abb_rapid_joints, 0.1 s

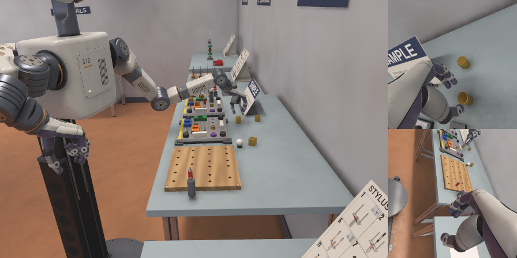R joints 62 113 -65 125 133 -67 -71, 295 -381 255, 0 1 -100, 26 97 0, 39, tips 15 20 124, 24 74 126, 6 74 125, -10 40 66, -22 39 59. L joints 15 34 21 83 12 -74 24, 524 614 54, 1 0 -100, -69 -73 -1, 42, tips 15 -19 124, 24 -75 125, 6 -75 125, -10 -40 66, -21 -39 59. Torso joints 792. Base. Camera 792 -872 589, -31 87 -39, 95 31 -5
T_ROB_R: MoveAbsJ [61.7,113.4,-65.2,125.4,133.3,-67.0,-70.8], vmax, fine, tool0;
T_ROB_R: g_MoveTo 39.5;
T_ROB_R: Set_thumb [15.2,19.6,124.2];
T_ROB_R: Set_index [24.0,74.1,125.6];
T_ROB_R: Set_middle [6.5,73.9,125.0];
T_ROB_R: Set_ring [-10.0,40.2,66.1];
T_ROB_R: Set_little [-21.6,39.5,59.4];
T_ROB_L: MoveAbsJ [14.7,34.4,20.5,82.6,11.8,-74.5,23.9], vmax, fine, tool0;
T_ROB_L: g_MoveTo 41.6;
T_ROB_L: Set_thumb [15.4,-18.7,123.9];
T_ROB_L: Set_index [23.6,-75.2,125.4];
T_ROB_L: Set_middle [6.0,-75.4,124.9];
T_ROB_L: Set_ring [-9.8,-40.2,66.0];
T_ROB_L: Set_little [-21.0,-38.8,59.5];
Set_torso [792.3];
Set_base [0.0,0.0,0.0];

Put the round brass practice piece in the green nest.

T_ROB_R: Set_thumb [15.3,19.5,124.2];
T_ROB_R: Set_index [23.3,74.1,125.7];
T_ROB_R: Set_middle [6.6,74.5,124.9];
T_ROB_R: Set_ring [-10.1,40.2,66.2];
T_ROB_R: Set_little [-21.4,39.7,59.1];
T_ROB_L: MoveAbsJ [14.5,34.1,20.3,82.0,11.5,-73.7,24.0], vmax, fine, tool0;
T_ROB_L: g_MoveTo 41.4;
T_ROB_L: Set_thumb [15.5,-18.7,123.9];
T_ROB_L: Set_index [23.6,-74.9,125.4];
T_ROB_L: Set_ring [-9.9,-40.2,65.4];
T_ROB_L: Set_little [-20.7,-38.7,59.5];
